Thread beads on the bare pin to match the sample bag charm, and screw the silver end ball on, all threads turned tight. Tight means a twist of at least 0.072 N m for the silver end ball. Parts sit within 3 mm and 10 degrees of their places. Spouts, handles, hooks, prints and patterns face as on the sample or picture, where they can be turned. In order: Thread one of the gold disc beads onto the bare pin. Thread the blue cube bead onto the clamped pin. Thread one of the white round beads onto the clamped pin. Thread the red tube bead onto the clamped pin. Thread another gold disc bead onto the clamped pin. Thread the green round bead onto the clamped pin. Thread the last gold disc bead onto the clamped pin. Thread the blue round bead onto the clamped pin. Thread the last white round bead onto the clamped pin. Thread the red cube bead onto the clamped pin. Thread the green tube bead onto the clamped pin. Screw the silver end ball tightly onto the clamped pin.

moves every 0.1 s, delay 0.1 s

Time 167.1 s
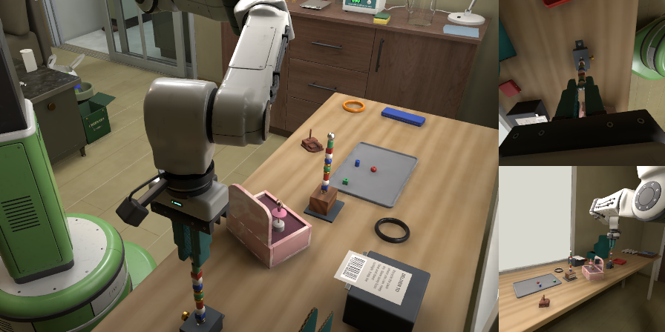C534 R480615363500600500413500549015e501545442

hold
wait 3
R501499500500523499500
R501499500500546499500
R501499500500556500500e501501501
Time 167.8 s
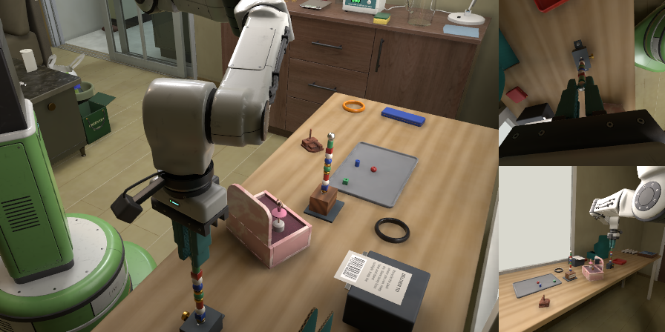C534 R480615363500600500440500580015e502546442

R501499500500557500500
R502499500500557500500
R502499500500557500500e501501501
R502499500500557500500
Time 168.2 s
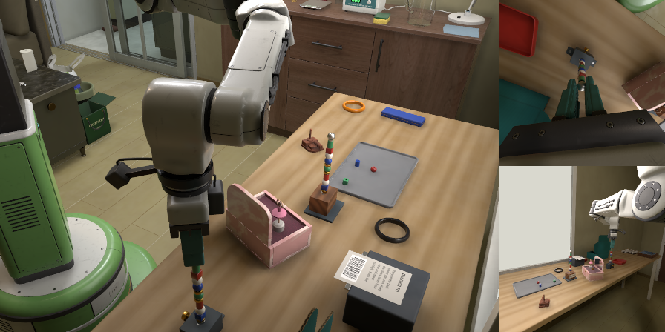C534 R480615363500600501508499600015e502547442

R502499499500557499500
R502499499500557499500e500502500
R501499499499558499500
R501500499499558500500e501500500
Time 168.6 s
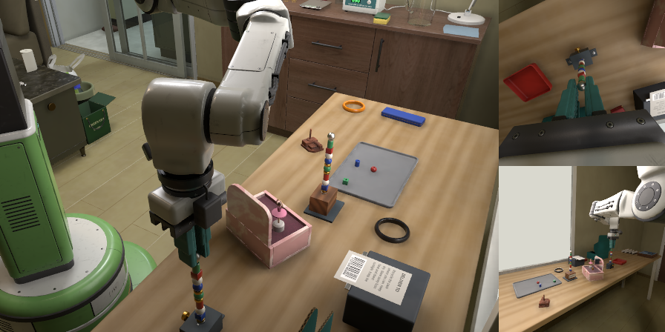C534 R480615364501600500579499561015e502548442

R501500499500557500500
R501500499500557500500
R501500499500557500500e500501500
R501500499499557500500
